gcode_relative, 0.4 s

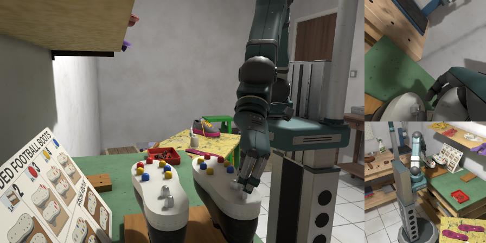R 420 472 199, 23 -8 -97, 34 94 0, 11, tips 17 28 106, 17 66 108, 6 43 74. Base. Camera 638 882 409, -24 -95 -19, -97 24 1

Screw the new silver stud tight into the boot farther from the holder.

G91 G1 X0.4 Y0.2 Z-16.5 A-0.1 B-0.1 C-0.1 S11.1
